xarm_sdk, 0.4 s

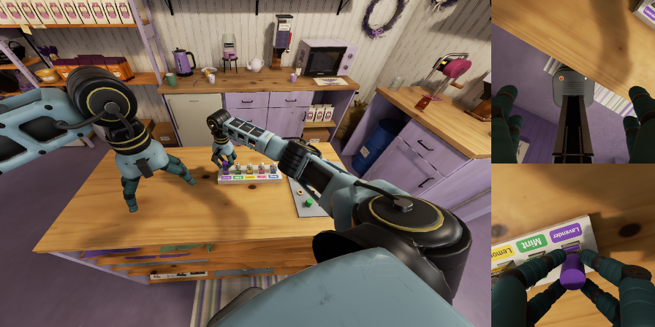R 587 -234 97, 0 0 -100, 74 67 0, 12, tips 19 -14 131, 19 14 131, -19 14 131, -19 -14 131. L 409 8 313, 0 0 -100, 0 -100 0, 112, tips 19 66 131, 19 -66 131, -19 -66 131, -19 66 131. Head -33 47. Camera 113 -36 636, 57 -37 -73, -54 -84 0
right.set_servo_cartesian([586.6, -234.3, 97.0, -179.9, 0.0, 132.2])
right.set_gripper_position(95)
right.move_thumb(18.9, -14.2, 131.1)
right.move_index(18.6, 14.4, 130.8)
right.move_middle(-18.6, 14.4, 130.8)
right.move_ring(-18.6, -13.7, 130.7)
left.set_servo_cartesian([408.9, 8.1, 313.0, -180.0, -0.2, 0.0])
left.set_gripper_position(850)
left.move_thumb(18.6, 66.1, 131.0)
left.move_index(18.6, -66.1, 131.0)
left.move_middle(-18.6, -66.1, 131.0)
left.move_ring(-18.6, 66.1, 131.0)
head.move(-32.9, 47.1)

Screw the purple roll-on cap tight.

right.set_servo_cartesian([587.2, -234.6, 101.3, -179.8, 0.2, 187.9])
right.set_gripper_position(97)
right.move_thumb(19.0, -14.5, 131.2)
right.move_index(18.6, 14.5, 130.7)
right.move_middle(-18.6, 15.0, 130.8)
right.move_ring(-18.6, -13.7, 131.0)
left.set_servo_cartesian([408.8, 7.9, 312.9, -179.9, -0.2, 0.1])
